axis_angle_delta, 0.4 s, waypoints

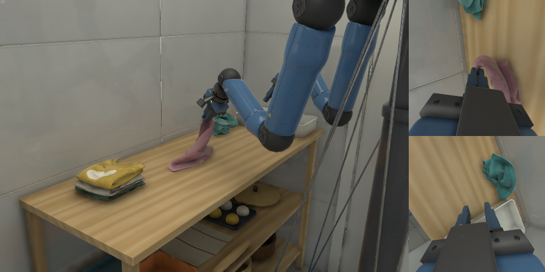R 462 -379 156, 49 27 -83, 87 -26 42, 35. L 571 -61 136, 59 -27 -76, -72 26 -64, 5. Base. Camera -243 1119 526, 54 -78 -31, -82 -58 2

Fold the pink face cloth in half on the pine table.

left position: -1.6 -1.3 -0.9; rotation: 0.32 0.88 0.35 3.9; gripper: 0.7
base: 0.0 0.0 0.0
